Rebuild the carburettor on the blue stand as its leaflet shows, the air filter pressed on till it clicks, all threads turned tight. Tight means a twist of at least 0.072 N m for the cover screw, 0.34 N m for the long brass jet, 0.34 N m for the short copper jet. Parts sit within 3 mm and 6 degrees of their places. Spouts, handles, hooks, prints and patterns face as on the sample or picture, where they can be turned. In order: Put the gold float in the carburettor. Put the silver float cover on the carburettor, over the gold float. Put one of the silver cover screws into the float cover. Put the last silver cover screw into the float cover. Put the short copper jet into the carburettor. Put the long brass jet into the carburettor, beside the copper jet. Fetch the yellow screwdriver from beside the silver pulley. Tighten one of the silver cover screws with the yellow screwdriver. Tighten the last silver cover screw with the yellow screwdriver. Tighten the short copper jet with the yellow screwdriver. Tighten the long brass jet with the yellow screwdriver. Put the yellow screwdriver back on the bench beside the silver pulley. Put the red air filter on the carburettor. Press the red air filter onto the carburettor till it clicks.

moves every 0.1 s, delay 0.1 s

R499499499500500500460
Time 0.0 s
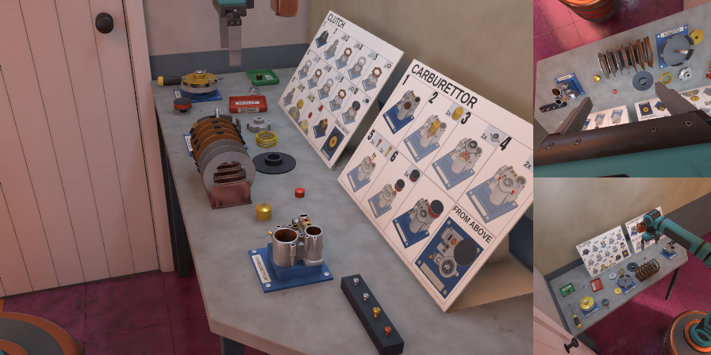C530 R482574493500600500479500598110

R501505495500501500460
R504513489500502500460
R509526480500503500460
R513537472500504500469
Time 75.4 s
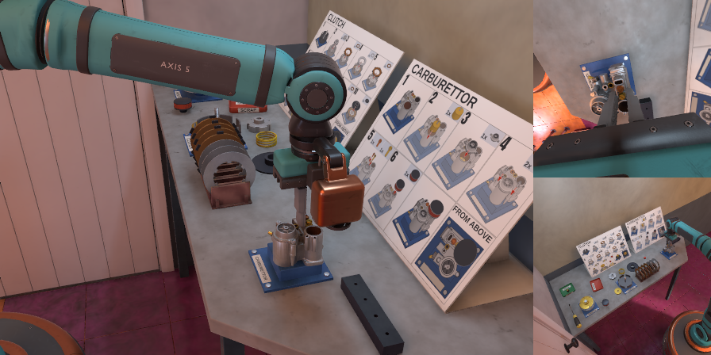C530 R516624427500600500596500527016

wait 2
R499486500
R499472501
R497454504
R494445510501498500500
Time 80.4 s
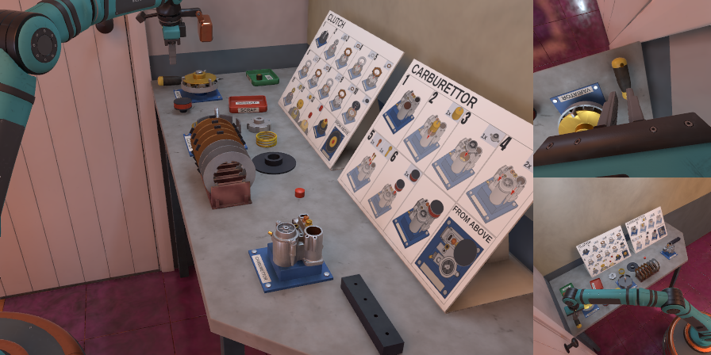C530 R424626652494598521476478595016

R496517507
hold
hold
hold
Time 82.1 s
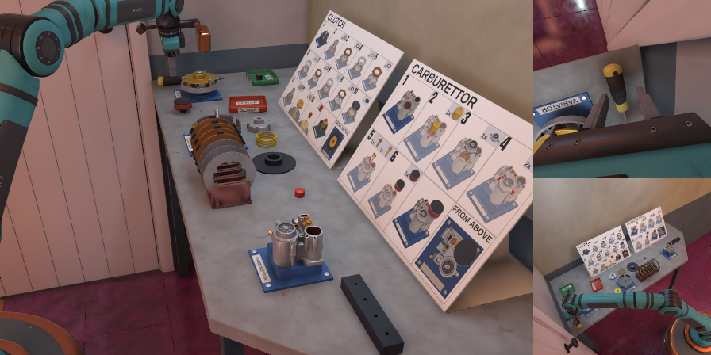C530 R423636655494597522474478594047

R499516498
R499516498
R499514498
R499509499
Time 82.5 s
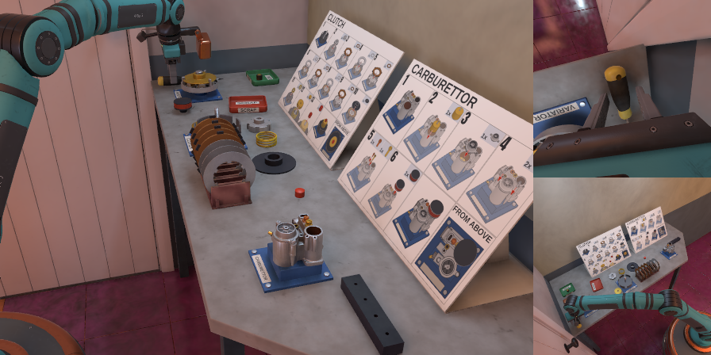C530 R423641654494597521474478594047

hold
hold
hold
R500498498500500500473
hold
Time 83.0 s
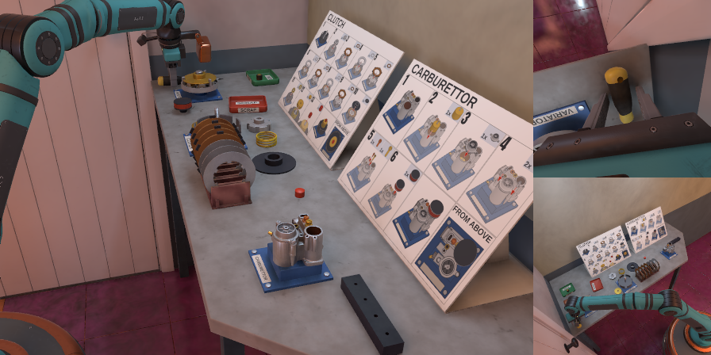C530 R423643654494597522474478594047

hold
R499498499
hold
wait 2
R499486499
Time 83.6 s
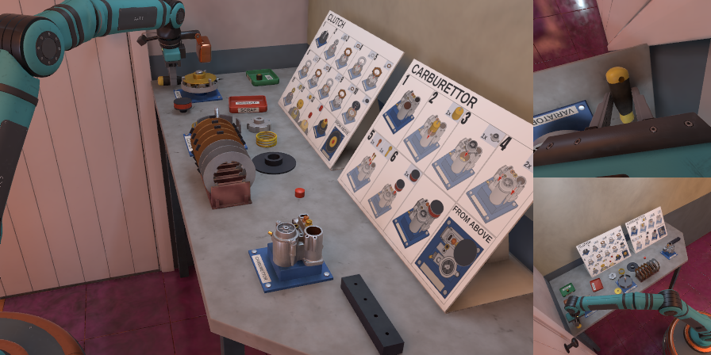C530 R423643654494598521474478594033

R499472499
R500453497
R501442493
R504439481501499500500
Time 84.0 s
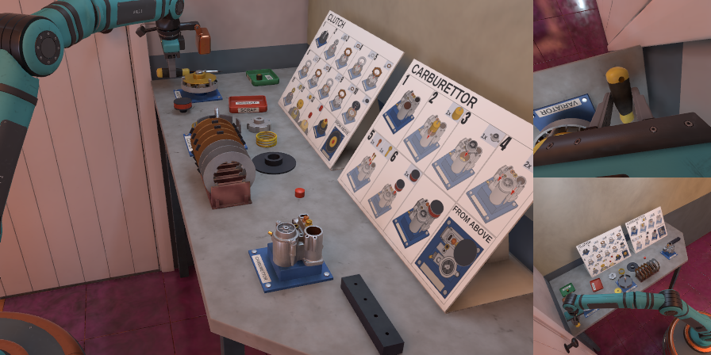C530 R423634654494598521474478594033

R506445466501497500500
R510460450501496500500
R512474439500495500500
R514487433499495500500
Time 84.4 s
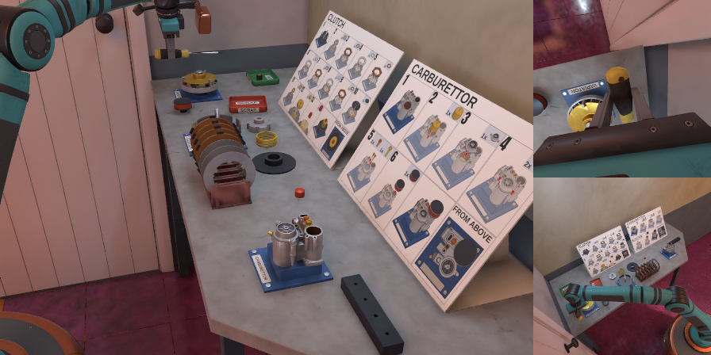C530 R425618643493597522471477593033

R513492431499494500500
R513494430500494500500
R513494430500494499500
R514494430500495499500
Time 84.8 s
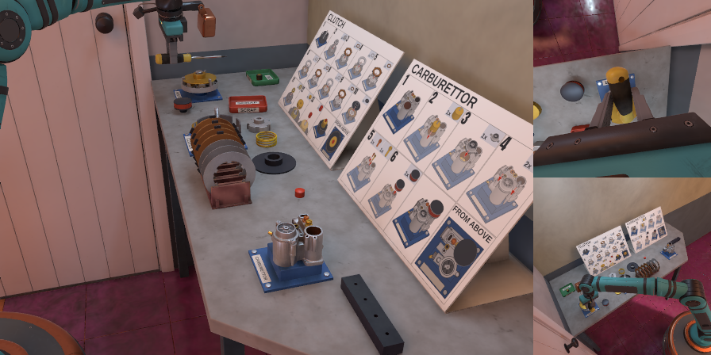C530 R430615620491597521465477591033

R514494431500495499500
R514495431499494500500
R514495431499494500500
R514494431499494500500
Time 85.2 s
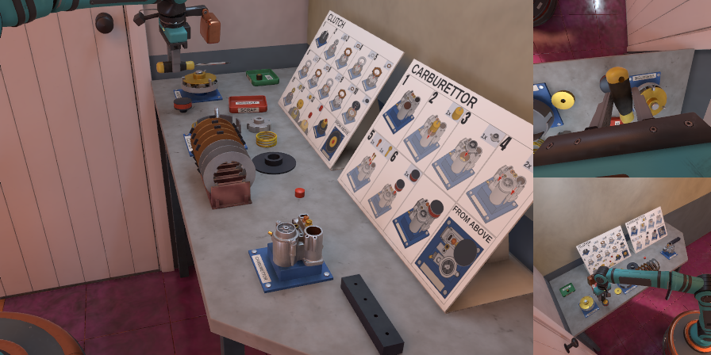C530 R435614597490597521459477588033

R514494430500495500500
R514494430500494499500
R513494430500494499500
R513494431500494499500
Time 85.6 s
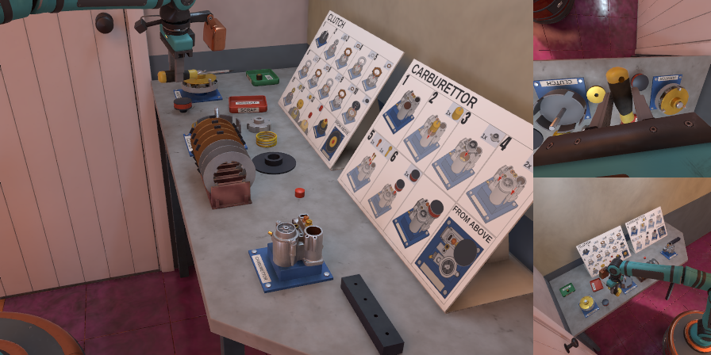C530 R440613574489597520453477585033

R513494431500495500500
R514494431499495500500
R514494431499494500500
R514495431499494499500
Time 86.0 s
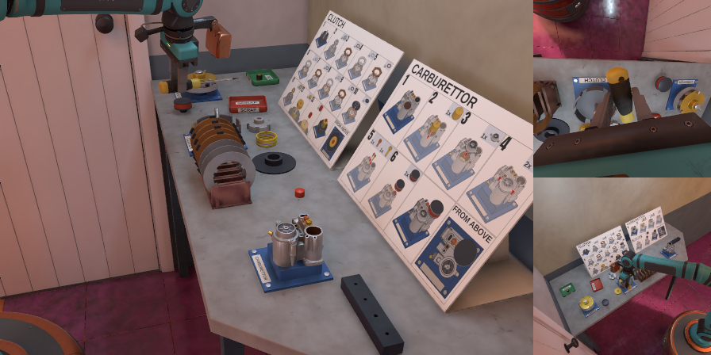C530 R445611551488597520448477582033

R514495430500494500500
R514495430500495500500
R514494430500494500500
R514494431499494499500
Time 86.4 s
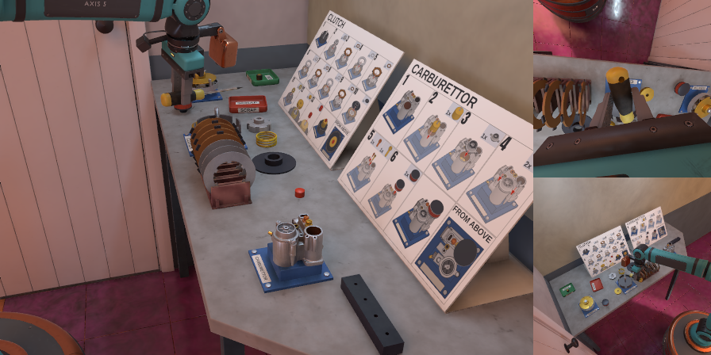C530 R450610528486597519443476579033

R514494431499494499500
R514494431499494499500
R514495430499495500500
R515495430499495500500
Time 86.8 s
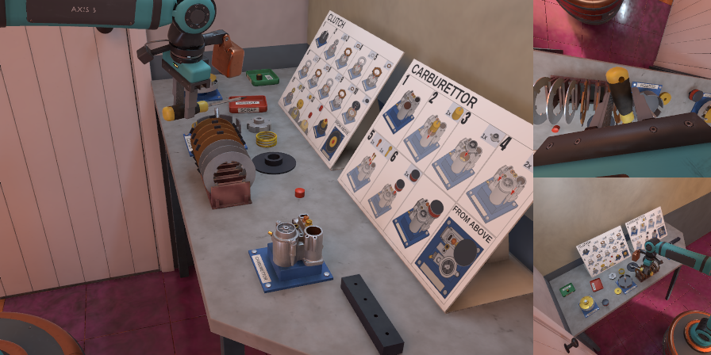C530 R455609505485597518437477574033

R515495430499494500500
R515495431500494500500
R514495431500494500500
R514495431500495499500
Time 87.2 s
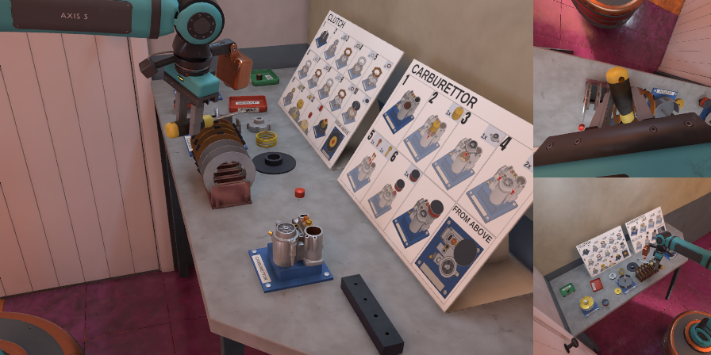C530 R459608485484597517433477571033

R514495431499494499500
R515494431499494499500
R515495431499494500500
R514500431499495500500
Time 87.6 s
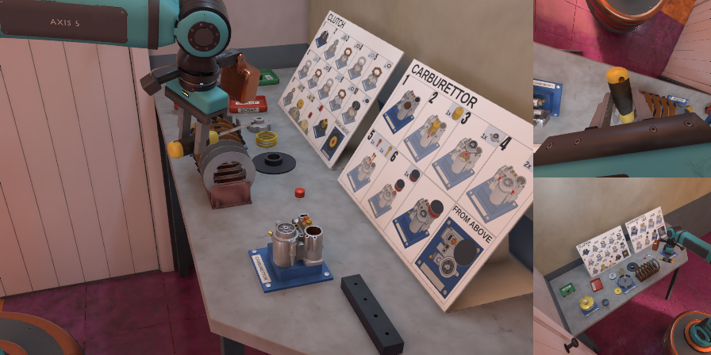C530 R465606459484597516428477566033

R513509434499495500500
R511526446499495500500
R509544460
R505559478
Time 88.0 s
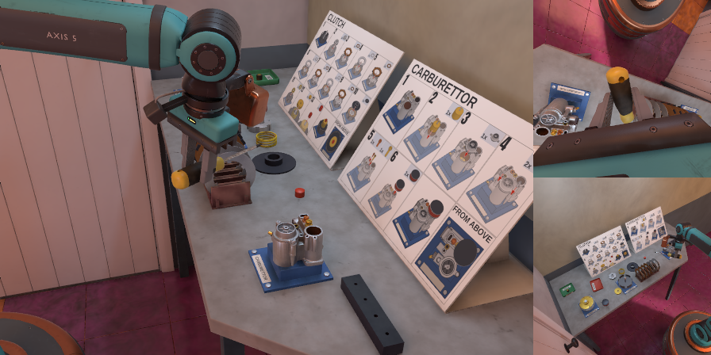C530 R469611439482597515424477561033

R502565489
R500564497
R500558500
R500545501
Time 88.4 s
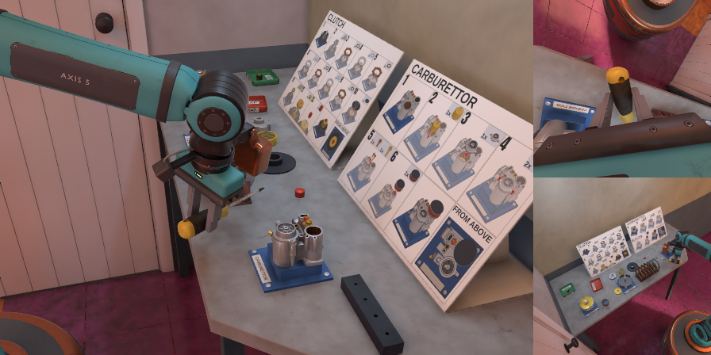C530 R470632434482597514424477561033

R499531501
R499516500
hold
hold
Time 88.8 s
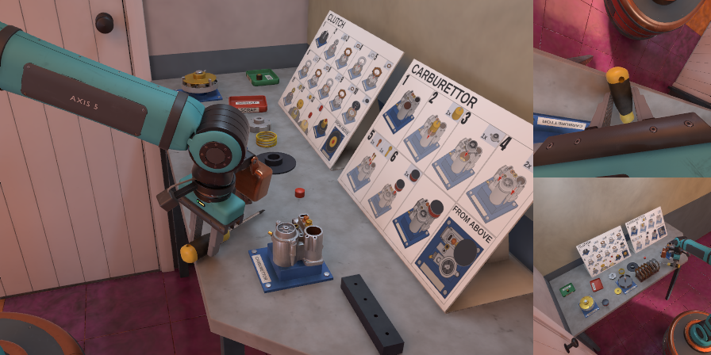C530 R470643435482597514424477561033

R499499500
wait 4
R499499502
hold
hold
hold
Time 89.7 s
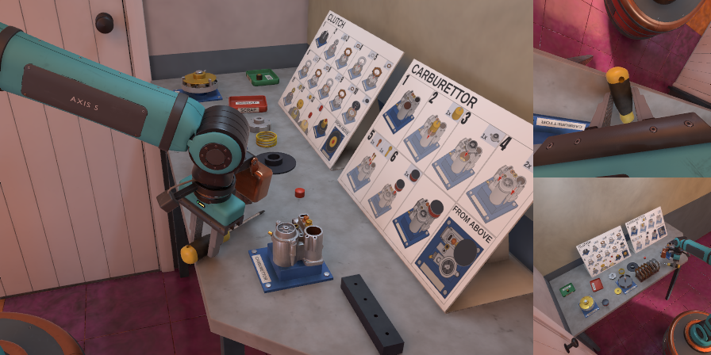C530 R470643435482597514424477561033

hold
R499499500500500500513
hold
hold
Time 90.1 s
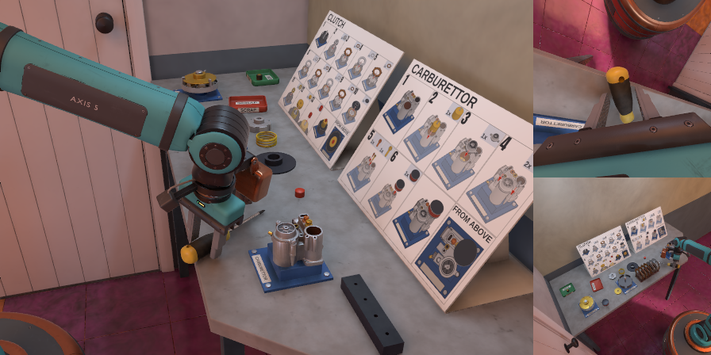C530 R470643435482597514424477561046

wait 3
R499500501503500495500
R499500501507501490500
R499500501510502485500
R500499500512503483500
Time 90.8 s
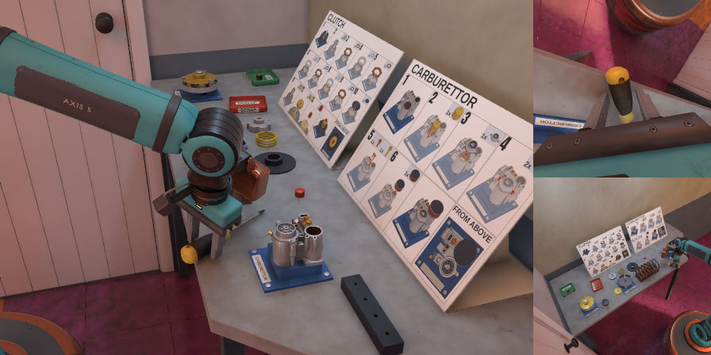C530 R470644435486598517423479560046

R500500501513503482500
R500500501514503481500
R500499501514502481500
R500498501513502481500
